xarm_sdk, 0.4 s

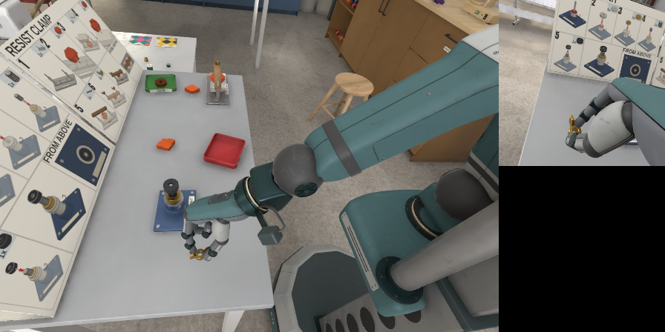R 21 559 95, -36 20 -91, 47 88 0, 5, tips 15 32 124, 16 59 125, 7 44 64. Base. Camera -155 545 539, 63 -18 -75, -14 -98 11
arm.set_servo_cartesian([20.9, 558.9, 95.0, 179.9, -24.5, 151.9])
arm.set_gripper_position(43)
arm.move_thumb(14.9, 32.0, 124.3)
arm.move_index(15.7, 59.4, 125.5)
arm.move_middle(6.7, 44.3, 63.7)
base.move(0.0, 0.0, 0.0)

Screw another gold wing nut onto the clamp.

arm.set_servo_cartesian([106.5, 548.0, 139.4, 179.9, -24.6, 143.0])
arm.set_gripper_position(0)
arm.move_thumb(16.7, 43.0, 121.3)
arm.move_index(17.2, 50.2, 122.6)
arm.move_middle(6.7, 44.3, 62.8)
base.move(-0.2, 0.0, 0.0)
